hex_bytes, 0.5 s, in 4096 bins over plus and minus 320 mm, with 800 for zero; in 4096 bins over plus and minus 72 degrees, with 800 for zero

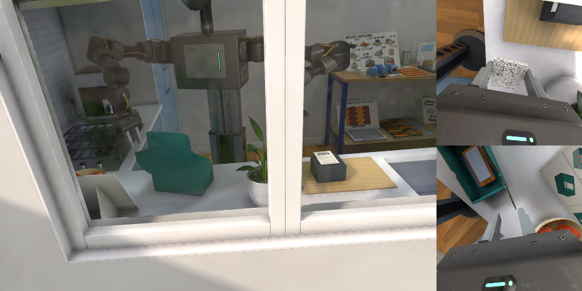R -407 549 1236, 16 98 -11, -53 -1 -85, 36. L 254 653 1325, -2 100 -1, -11 -1 -99, 63. Base. Camera 779, -4 43 90, 100 9 0

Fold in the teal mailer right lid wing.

8168368D183D7EC71DFEF46989280D7F77FE86B841800800800
